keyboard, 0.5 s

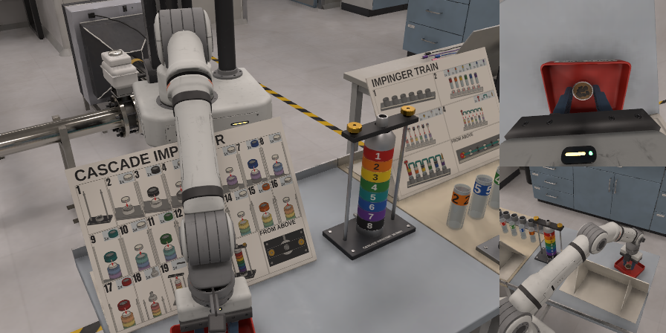R -72 661 549, 0 100 -1, -97 0 -24, 39. Base. Camera 683, -2 51 86, 100 3 0

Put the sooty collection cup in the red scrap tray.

> a1 z16
